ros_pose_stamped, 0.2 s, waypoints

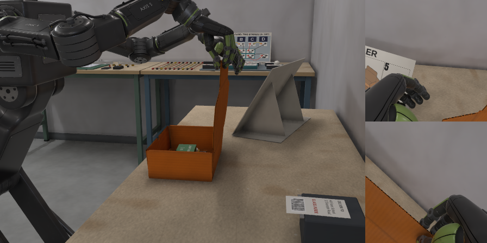R 633 -67 318, 17 3 -98, 97 14 18, 0, tips 17 40 124, 24 53 125, 1 50 125, -13 49 122, -27 50 109. L 619 235 273, 8 -70 -71, -98 -19 8, 56, tips 15 -11 124, 21 -82 125, 4 -83 125, -13 -83 122, -28 -85 109. Base. Camera 736 -1128 434, -20 95 -25, 98 20 -2
right_pose: {position: {x: 0.6325, y: -0.0670, z: 0.3178}, orientation: {x: 0.653, y: 0.752, z: 0.067, w: 0.057}}
right_gripper: {position: 0.0000}
right_thumb: {thumb_x: 0.0165, thumb_y: 0.0402, thumb_z: 0.1242}
right_index: {index_x: 0.0243, index_y: 0.0530, index_z: 0.1249}
right_middle: {middle_x: 0.0014, middle_y: 0.0503, middle_z: 0.1252}
right_ring: {ring_x: -0.0127, ring_y: 0.0490, ring_z: 0.1222}
right_little: {little_x: -0.0273, little_y: 0.0499, little_z: 0.1095}
left_pose: {position: {x: 0.6189, y: 0.2345, z: 0.2726}, orientation: {x: 0.722, y: -0.580, z: 0.267, w: 0.268}}
left_gripper: {position: 0.0561}
left_thumb: {thumb_x: 0.0150, thumb_y: -0.0114, thumb_z: 0.1243}
left_index: {index_x: 0.0212, index_y: -0.0821, index_z: 0.1252}
left_middle: {middle_x: 0.0040, middle_y: -0.0828, middle_z: 0.1251}
left_ring: {ring_x: -0.0129, ring_y: -0.0826, ring_z: 0.1217}
left_little: {little_x: -0.0277, little_y: -0.0846, little_z: 0.1094}
base: {forward: 0.0000, left: 0.0000, turn_left: 0.000}

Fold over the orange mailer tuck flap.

right_pose: {position: {x: 0.6334, y: -0.0667, z: 0.3172}, orientation: {x: 0.652, y: 0.750, z: 0.080, w: 0.069}}
right_thumb: {thumb_x: 0.0191, thumb_y: 0.0738, thumb_z: 0.1062}
right_index: {index_x: 0.0191, index_y: 0.0353, index_z: 0.1159}
right_middle: {middle_x: 0.0045, middle_y: 0.0406, middle_z: 0.1197}
right_ring: {ring_x: -0.0111, ring_y: 0.0431, ring_z: 0.1195}
right_little: {little_x: -0.0268, little_y: 0.0480, little_z: 0.1088}
left_pose: {position: {x: 0.6191, y: 0.2348, z: 0.2724}, orientation: {x: 0.722, y: -0.579, z: 0.267, w: 0.268}}
left_gripper: {position: 0.0565}
left_thumb: {thumb_x: 0.0152, thumb_y: -0.0110, thumb_z: 0.1243}
left_index: {index_x: 0.0212, index_y: -0.0828, index_z: 0.1252}
left_middle: {middle_x: 0.0040, middle_y: -0.0826, middle_z: 0.1250}
left_ring: {ring_x: -0.0129, ring_y: -0.0825, ring_z: 0.1217}
left_little: {little_x: -0.0280, little_y: -0.0854, little_z: 0.1091}
